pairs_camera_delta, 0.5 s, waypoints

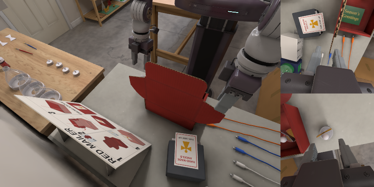R 1 -137 681, -1 70 71, -83 -41 39, 53. L 226 26 401, -5 66 75, 51 -63 59, 30. Base. Camera 615, -8 -59 -80

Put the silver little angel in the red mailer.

R: position x=+3 y=+18 z=+16 rotation rx=-0.6 ry=-0.7 rz=-0.1 grip=-12 | L: position x=+1 y=+0 z=+0 rotation rx=+0.2 ry=-0.5 rz=-0.4 | base forward=+0 left=+0 turn_left=+0.0
